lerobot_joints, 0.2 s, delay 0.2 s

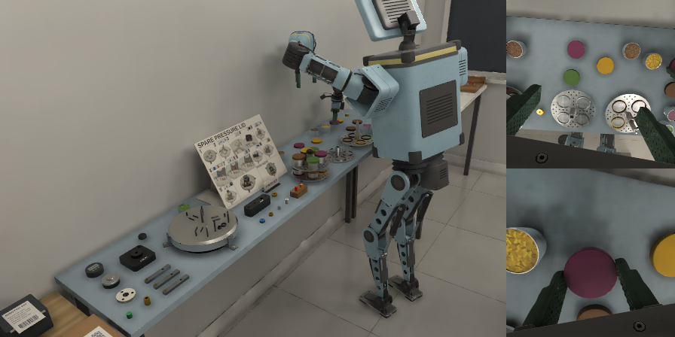R joints 91 14 -100 67 84 -70 13, 552 -72 45, 7 5 -100, 66 -75 1, 57. L joints 132 37 -108 94 -66 90 -119, 472 200 337, 0 0 -100, 14 -99 0, 110. Torso joints 503. Base. Camera -1194 1572 895, 77 -47 -43, -55 -83 -7
{"right_j1.pos": 91.4, "right_j2.pos": 14.1, "right_j3.pos": -100.2, "right_j4.pos": 67.1, "right_j5.pos": 84.3, "right_j6.pos": -70.4, "right_j7.pos": 13.4, "right_grip.pos": 52, "left_j1.pos": 132.1, "left_j2.pos": 36.8, "left_j3.pos": -108.3, "left_j4.pos": 93.9, "left_j5.pos": -65.7, "left_j6.pos": 89.9, "left_j7.pos": -118.6, "left_grip.pos": 100, "t1.pos": 503.3, "forward.pos": 0.0, "left.pos": 0.0, "turn_left.pos": 0.0}

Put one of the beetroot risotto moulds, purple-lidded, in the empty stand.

{"right_j1.pos": 97.4, "right_j2.pos": 24.7, "right_j3.pos": -99.1, "right_j4.pos": 79.9, "right_j5.pos": 86.9, "right_j6.pos": -74.6, "right_j7.pos": 16.9, "right_grip.pos": 43, "left_j1.pos": 132.1, "left_j2.pos": 36.7, "left_j3.pos": -108.3, "left_j4.pos": 93.9, "left_j5.pos": -65.7, "left_j6.pos": 89.9, "left_j7.pos": -118.6, "left_grip.pos": 100, "t1.pos": 503.4, "forward.pos": -0.2, "left.pos": 0.1, "turn_left.pos": 0.0}
